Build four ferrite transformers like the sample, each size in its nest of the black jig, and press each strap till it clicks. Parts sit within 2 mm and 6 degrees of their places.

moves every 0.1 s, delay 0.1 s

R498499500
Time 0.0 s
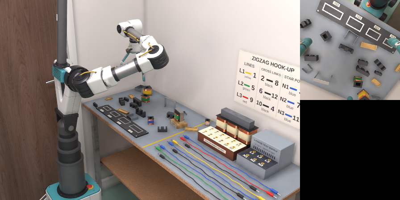C525 R478690750500600500444500583175t500404700i583548700m417548700e507634666

R498499501
R498500503501500500500
R498502507502501501500
R497505512504502502500
R496508518506503504500
R495510524509504505500
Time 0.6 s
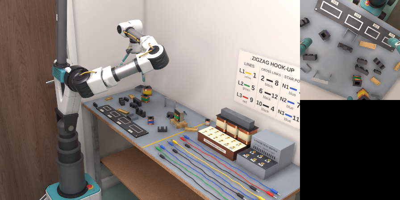C525 R478691752499600502444498583175t500404700i583548700m417548700e507634666

R495511530511505506500
R494513535513506507500
R494514540515506508500e507521501
R493514544517507510500
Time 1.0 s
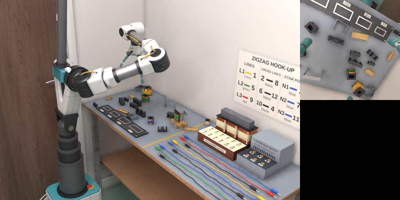C525 R476695762493599513449485585175t500404700i583548700m417548700e509639667

R493513548518507511500
R492512551520508512500e508529499
R491510554522508514500e507530500
R491508555523509515500
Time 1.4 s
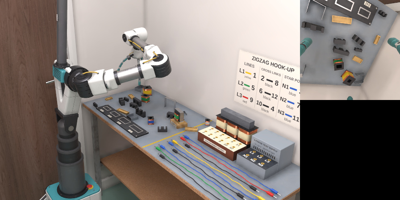C525 R473699781482592536461460583175t500404700i583548700m417548700e512649669

R491505556525509516500
R491501555526508517500e506541499
R490497553527508519500e505543497
R490493548528507520500e503545497
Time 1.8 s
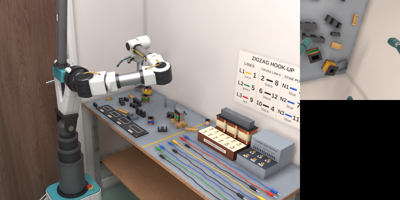C525 R470700801471574561478433571175t500404700i583548700m417548700e514661670

R490490543529506521500e502548495
R489486537529505522500e500549495
R488483529530503523500e498550493
R487479520531502523500e496551492
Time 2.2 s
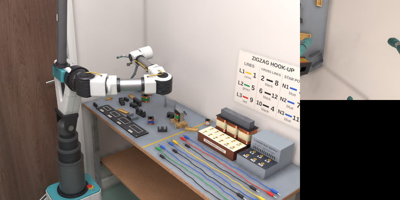C525 R466695817462543582501412547175t500404700i583548700m417548700e515676669

R489476511531501523500e494550490
R492473500532499521500
R495470489532497517500e492541486
R498470479530495511500e493531483
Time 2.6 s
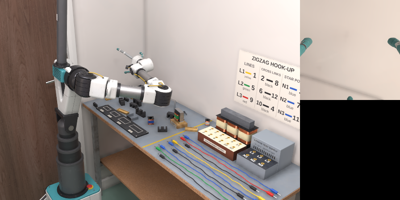C525 R464686821457508590522404519175t500404700i583548700m417548700e513688667

R496475471526493505500e495520483
R489483464522489500500e496513482
R479492459518485495500e497509483
R468500455515481491500e498505487
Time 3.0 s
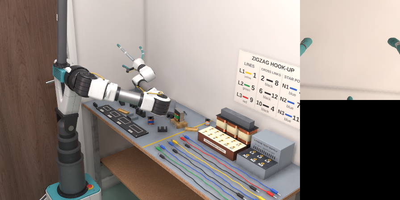C525 R463675813452477584531405491175t500404700i583548700m417548700e511697661

R455502455513477485500e500499495
R441499457514473478500e504489508
R430494461516470469500e508475524
R424494465517468461500e510461538
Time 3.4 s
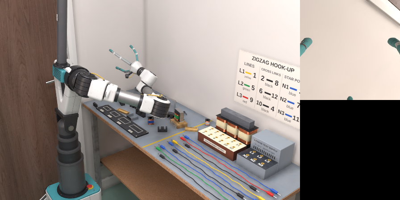C525 R446674795427474563517404480175t500404700i583548700m417548700e511696661

R426500468517468456500e509450545
R435512470514469453500e506443547
R450524473511471451500e502440545
R468534476509473451500e498439542
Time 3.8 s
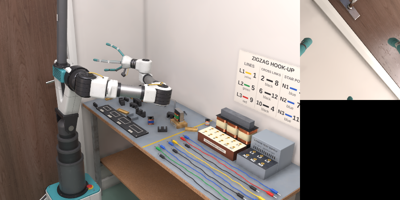C525 R424676783406501534486408465175t500404700i583548700m417548700e514684672

R485539481506476451500e494439539
R500541486504480452500e491442534
R513538491502484453500e488444530
R524534496501487455500e486447526
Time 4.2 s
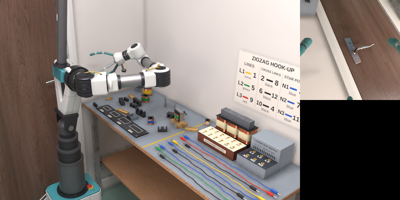C525 R417692775414550510452429449175t500404700i583548700m417548700e512665685

R533527500500489457500e484449523
R538520503500492460500e483453521
R540513505500494463500e484458516
R540507506500496466500e484464514
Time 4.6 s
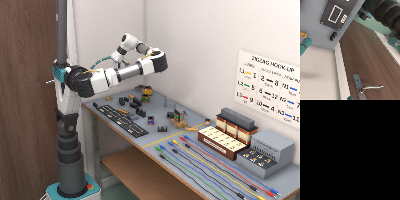C525 R429704773447585501432458440175t500404700i583548700m417548700e508648694

R538502507500498470500
R535498507500499473500
R530495506500500477500e487475507
R524494505501500481500e490482505
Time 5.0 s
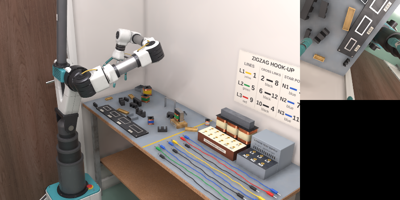C525 R444707775480598499423484438175t500404700i583548700m417548700e502636698

R519494505501500486500
R513495504500500490500
hold
R502498501
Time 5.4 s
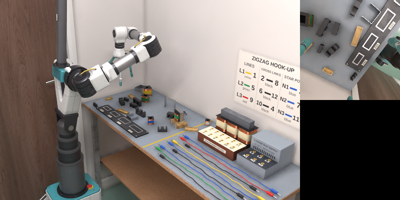C525 R453706777497600500422498438175t500404700i583548700m417548700e499631700

R499499500500500499500
hold
hold
hold
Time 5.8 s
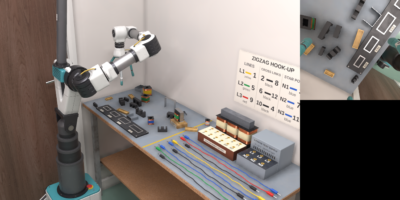C525 R454705777500600500422500438175t500404700i583548700m417548700e498630700

hold
R498499500
hold
R497498500
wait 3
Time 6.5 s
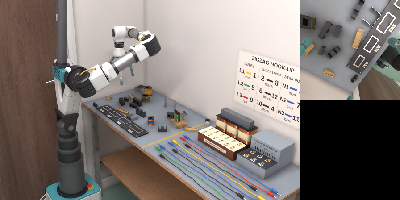C525 R453705777500600500422500438175t500404700i583548700m417548700e498630700

hold
R499497500500496500500t500505500i495497500m505497500
R500494499499491500500t500511500i490495500m510495500
R503493496499483501500t500512500i490494500m510494500
R505493493498476502500t500511500i491494500m509494500
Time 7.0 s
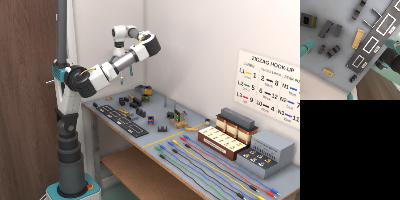C525 R454704776500600499425499433161t500413700i575543700m425543700e498630700

R508496490498469503500t500511500i491494500m509494500
R509498489498465503500t500511500i491495500m510495500
R508504490498463503500t500511500i490495500m510495500
R506509492498463504500t500511500i490495500m510495500
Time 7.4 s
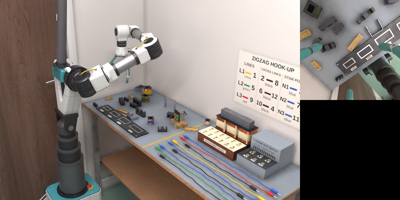C525 R457703773497600497457495410128t500430700i561535700m439535700e502635698

R504513495498464504500t500511500i490495500m510494500
R503514497499465504500t500511500i490494500m510494500
R502514498499466504500t500511500i490494500m510494500
R501514498500466504500t500511500i490494500m510494500
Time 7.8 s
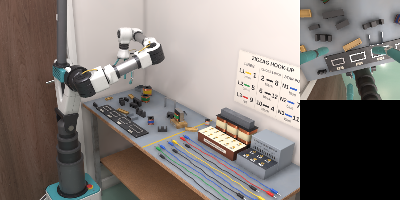C525 R458707771494600493492493401101t500443700i550529700m451529700e504640698

R501514499500467505500t500512500i490494500m510494500e505517501
R500514499500468505500t500512500i490494500m510494500
R500513499500469505500t500512500i490494500m510494500
R499514499500470505500t500512500i489494500m511494500
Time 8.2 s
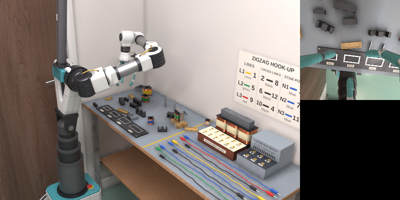C525 R459712770492599491529493405070t500459700i536521700m464521700e505646698

R500513499500470505500t500513500i489494500m511494500
R500513500501471505500t500513500i489494500m511494500
R500513500501471505500t500513500i489493500m511493500
R499513500501472505500t500506500i490494500m510494500
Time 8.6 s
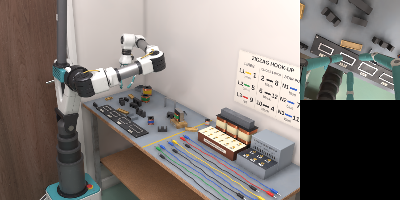C525 R459717770490599488560496420037t500477700i522513700m478513700e506651700

R499513500501472505500t500505500i495497500m505497500
R499512500501473505500t500504499i497498499m503498499
R500512500501473506500t500502500i499499500
R500511500501473506500m501500500
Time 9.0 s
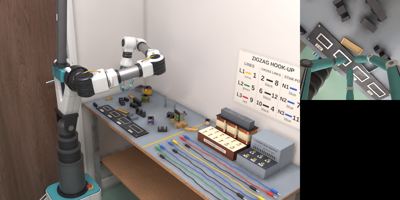C525 R459721770488598485582501443020t500485699i515508699m486508699e507657701

R499512500501474506500t500499500
R499511500502474506500
R499512500502475506500
R500511500502475506500e501510500
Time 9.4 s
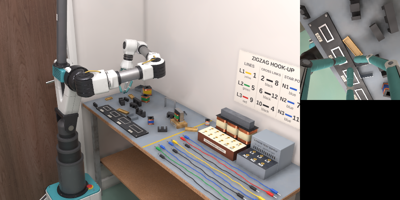C525 R459726769485597483596510473020t500484699i514508700m486508700e507663702

R499511500502476506500
R499511500502476506500
R499511500502476506500
R499511500502476506500
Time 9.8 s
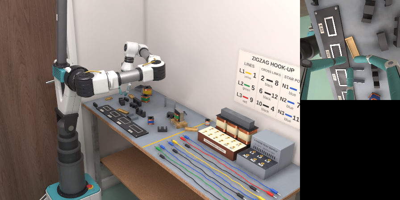C525 R459729769484597481599516497020t500484699i514508700m486508700e507665702

R499511500502476506500
R499510501502477506500
R499510501502477507500
R499510500502478507500
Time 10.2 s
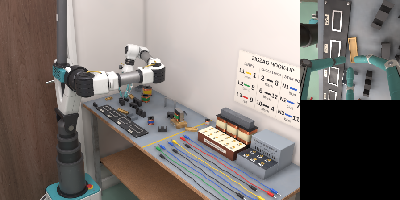C525 R459733769482596479594523524020t500484699i514508700m486508700e507669703

R499510500502478507500
R499510500503478506500
R499510500503478506500
R499510501503479506500
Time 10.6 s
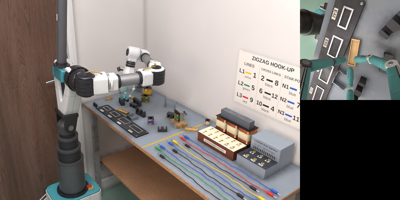C525 R459737769480595476581529550020t500484699i514508700m486508700e507674704

R499509501502479507500
R499510501502480507500
R499510500502483506500
R499509500502487504500
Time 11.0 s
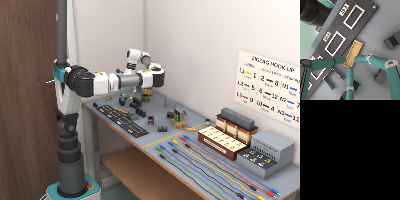C525 R459740769479594474567533566020t500484699i514508700m486508700e506676705

R499506500
R499503500501496501500
hold
hold
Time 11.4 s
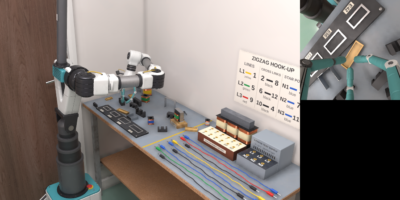C525 R459742769479594474560534573020t500484699i514508700m486508700e506678705

hold
R498505500
R499512500
R499519500
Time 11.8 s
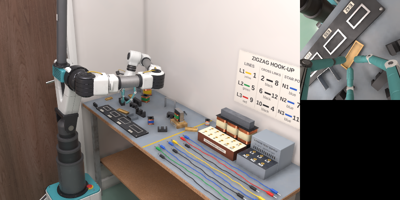C525 R459744769479594474559534573020t500484699i514508700m486508700e506679705

R499523500500501500500
R499526500
R499526500
R499522500
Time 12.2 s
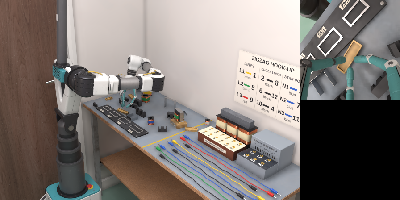C525 R459752769478594474560534572020t500484699i514508700m486508700e506684704

R498517500
R498511500
hold
hold
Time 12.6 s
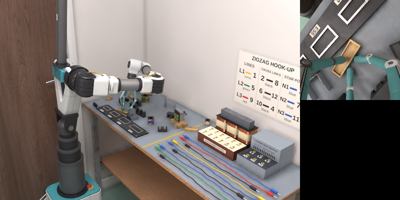C525 R459757769478594474560534572020t500484699i514508700m486508699e506686704

hold
R499500500t500502501i498499501m502499501
Ri498500501
Rt500503500
R499501500499500500500t500505499m501500500
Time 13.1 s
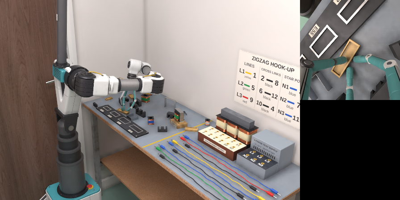C525 R459757769478594474560534573017t500486700i514507701m487507700e506686704

Rm500501500
Rt500504499i499501500
Rt500504499i500501500
R499500499
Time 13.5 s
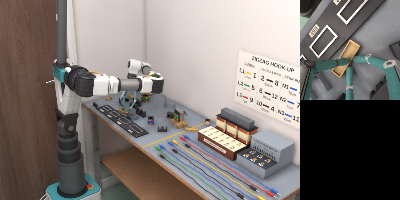C525 R459757769478594474560534572013t500491699i514507700m487507700e505686704

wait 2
Rt500502500
Rt500499500i500499500m500499500
Ri501500500m499500500
Rt500498500i502501500m498501500
R499495500t500497500i503502500m497502500
R498489500t500497500i503502500m496502500
R498485500t500496500
R498485500t500496501i499500500m501500500
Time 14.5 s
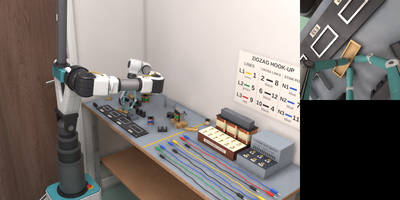C525 R459756769478594473560534572019t500489699i517509700m485509700e505686704

R499489500i497499500m502499500
Rt500498500
hold
Rt500499500
